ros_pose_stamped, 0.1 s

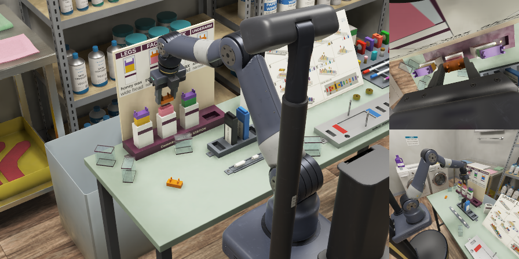R 651 32 182, 22 0 -97, -2 -100 0, 47. Base. Camera -764 875 1245, 67 -45 -59, -57 -82 -2
pose: {position: {x: 0.6507, y: 0.0321, z: 0.1820}, orientation: {x: -0.994, y: 0.009, z: -0.112, w: 0.001}}
gripper: {position: 0.0473}
base: {forward: 0.0000, left: 0.0000, turn_left: 0.000}

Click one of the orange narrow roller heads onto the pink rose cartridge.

pose: {position: {x: 0.6512, y: 0.0320, z: 0.1782}, orientation: {x: -0.994, y: 0.003, z: -0.112, w: 0.001}}
gripper: {position: 0.0383}
